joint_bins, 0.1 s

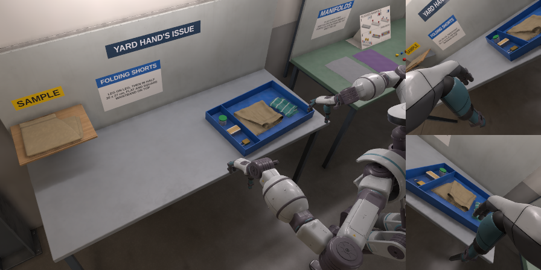R joints 122 50 -86 136 -121 89 -96, 593 -94 1044, 0 0 -100, 100 2 0, 105, tips 21 -5 154, 30 121 155, 6 121 155. L joints 101 110 -71 120 87 -53 16, 514 601 1046, 0 0 -100, -100 -2 0, 105, tips 21 5 153, 30 -121 155, 6 -120 155. Torso joints 420. Base. Camera -80 1317 2328, 54 -42 -73, -59 -80 2

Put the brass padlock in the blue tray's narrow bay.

128 128 128 128 128 128 128 225 128 128 128 128 128 128 128 128 128 128 128 128 128 128 128 128 224 128 128 128 128 128 128 128 128 128 128 128 128 128
